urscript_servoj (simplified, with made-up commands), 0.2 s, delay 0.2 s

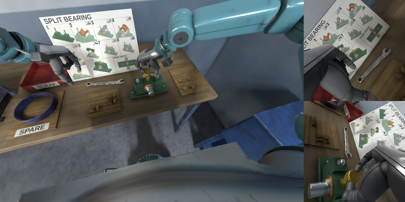R joints 118 37 -111 110 86 -41 26, 501 -64 125, 0 0 -100, 62 79 0, 15, tips 17 26 107, 17 66 108, 6 44 63. L joints 99 60 -75 124 68 -79 53, 496 216 181, 0 0 -100, -98 21 0, 40, tips 16 -9 124, 15 -84 126, 6 -43 74. Torso joints 261. Base. Camera 154 -14 451, 52 -11 -85, -20 -98 0
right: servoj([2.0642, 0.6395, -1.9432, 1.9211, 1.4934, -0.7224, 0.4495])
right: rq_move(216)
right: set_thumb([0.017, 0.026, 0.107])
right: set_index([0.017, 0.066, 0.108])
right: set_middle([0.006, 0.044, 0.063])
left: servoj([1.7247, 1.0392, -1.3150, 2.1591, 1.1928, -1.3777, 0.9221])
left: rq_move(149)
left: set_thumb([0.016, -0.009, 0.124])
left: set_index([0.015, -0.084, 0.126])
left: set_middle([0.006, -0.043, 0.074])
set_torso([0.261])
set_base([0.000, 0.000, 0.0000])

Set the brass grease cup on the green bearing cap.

right: servoj([2.0604, 0.6427, -1.9475, 1.9273, 1.4746, -0.7201, 0.4694])
right: rq_move(254)
right: set_thumb([0.017, 0.030, 0.105])
right: set_index([0.018, 0.058, 0.105])
right: set_middle([0.007, 0.044, 0.063])
left: rq_move(150)
set_base([0.000, 0.000, -0.0003])
